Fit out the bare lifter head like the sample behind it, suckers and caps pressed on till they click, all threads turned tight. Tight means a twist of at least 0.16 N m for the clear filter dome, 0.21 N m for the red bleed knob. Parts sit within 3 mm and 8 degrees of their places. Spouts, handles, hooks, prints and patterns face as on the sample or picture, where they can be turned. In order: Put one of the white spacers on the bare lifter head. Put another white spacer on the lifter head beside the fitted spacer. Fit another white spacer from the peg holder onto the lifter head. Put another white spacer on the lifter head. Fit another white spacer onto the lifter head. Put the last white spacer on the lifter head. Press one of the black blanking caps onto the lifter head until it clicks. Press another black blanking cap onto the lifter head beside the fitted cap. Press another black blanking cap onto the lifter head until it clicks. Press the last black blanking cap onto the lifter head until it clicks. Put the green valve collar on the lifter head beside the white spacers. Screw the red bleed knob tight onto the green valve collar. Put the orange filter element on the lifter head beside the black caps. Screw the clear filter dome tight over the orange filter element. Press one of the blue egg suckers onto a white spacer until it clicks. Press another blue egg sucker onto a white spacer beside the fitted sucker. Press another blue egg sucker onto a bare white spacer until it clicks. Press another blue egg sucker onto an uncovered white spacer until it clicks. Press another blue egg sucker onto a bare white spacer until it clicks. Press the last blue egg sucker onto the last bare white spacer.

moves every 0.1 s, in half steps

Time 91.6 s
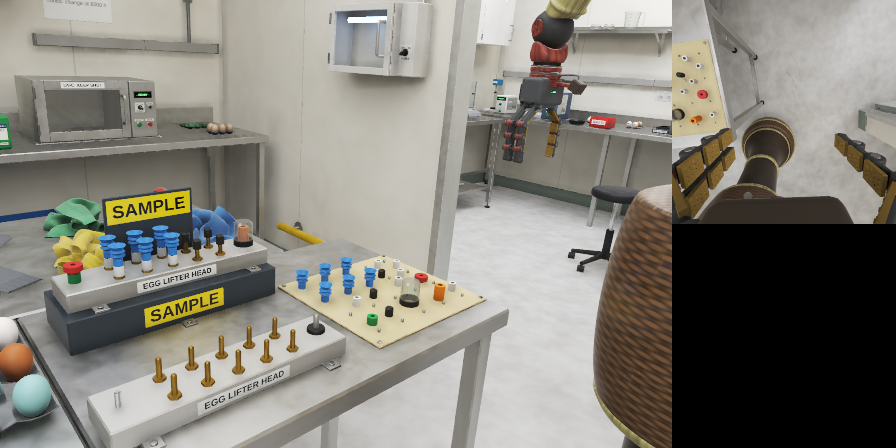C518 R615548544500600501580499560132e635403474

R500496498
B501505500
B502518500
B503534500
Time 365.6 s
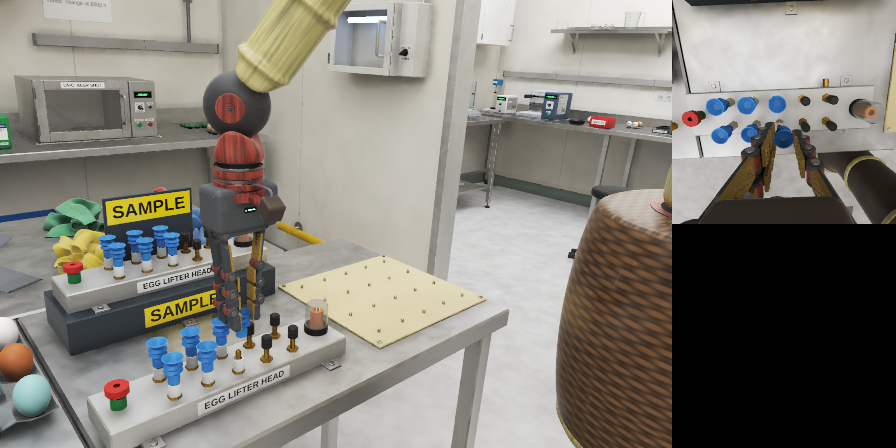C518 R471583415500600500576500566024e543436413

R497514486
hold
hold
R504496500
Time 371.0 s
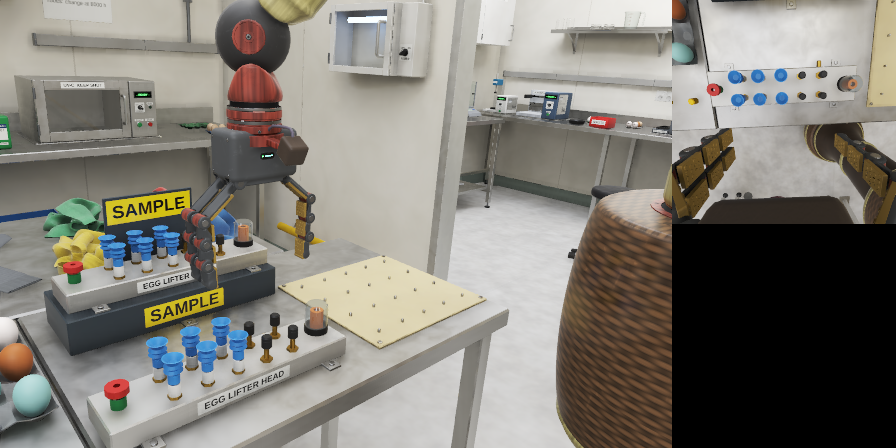C518 R478563405500600500576499566132e554421407

hold
hold
hold
hold
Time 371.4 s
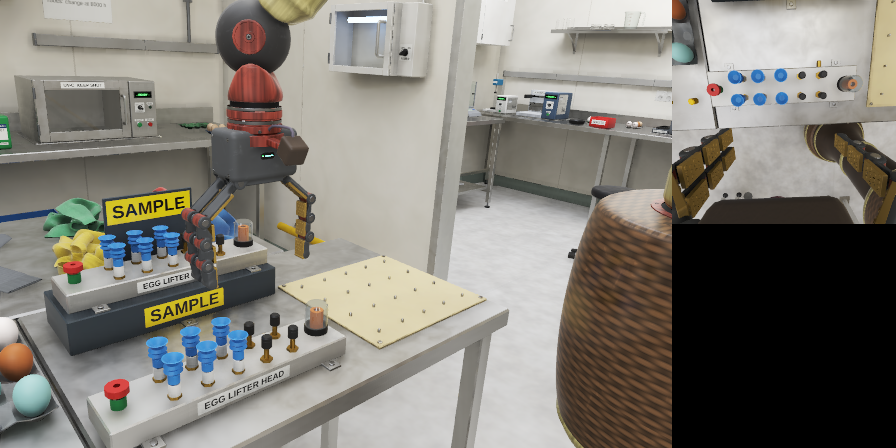C518 R478563405500600500576499566132e554421407

hold
hold
hold
hold
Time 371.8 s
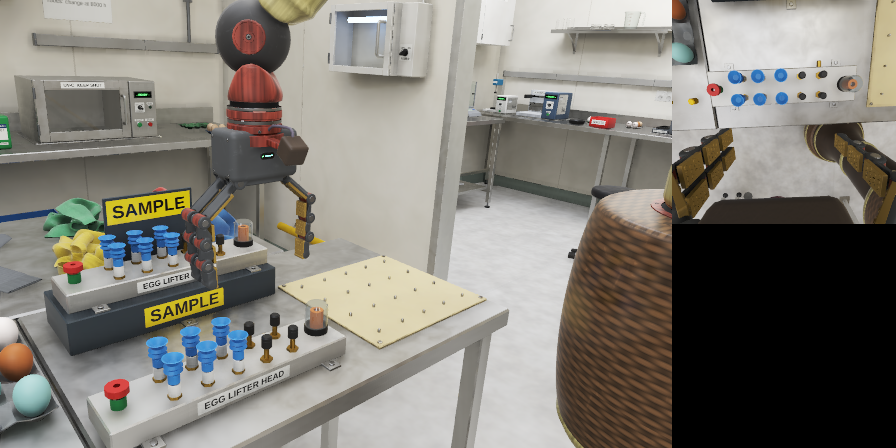C518 R478563405500600500576499566132e554421407

done
